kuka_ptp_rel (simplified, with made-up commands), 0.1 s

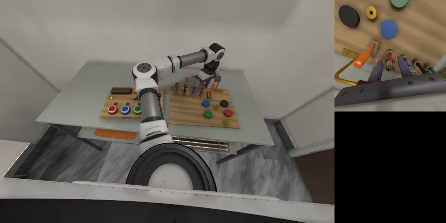R joints -23 93 91 85 87 90 85, 786 -189 90, 0 0 -100, -55 83 0, 41. Torso joints 578. Base. Head 4 56. Camera 241 5 597, 56 4 -83, 7 -100 0

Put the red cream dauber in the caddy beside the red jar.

GRIP(20.6)
